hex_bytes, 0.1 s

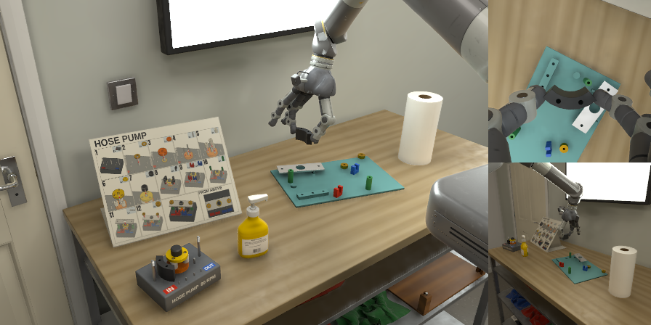R 161 515 1183, -21 96 -17, -64 -1 77, 56, tips 0 -41 176, 30 96 175, 0 39 178, -30 105 172. Base. Camera 1535, -1 46 89, 100 1 0

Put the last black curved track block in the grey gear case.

9157C07C07FE8117EABA0800800800800800800800800800800800800800800800
